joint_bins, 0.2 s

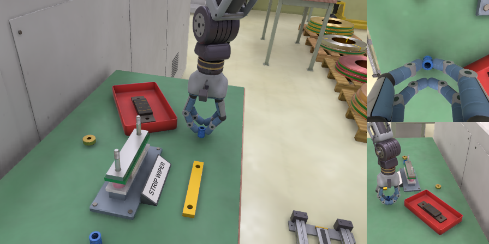R joints 54 35 108 1 37 -55, 620 -433 33, 1 1 -100, 100 -1 1, 13, tips 19 -14 146, 18 14 146, -18 6 143, -18 -6 143. Torso joints 340. Base. Camera 578 185 433, 12 -83 -54, -98 -19 6

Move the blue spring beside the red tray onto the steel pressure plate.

127 115 124 128 145 129 0 128 128 128 128 128 128 128 128 128 128 128 128 128 128 128 128
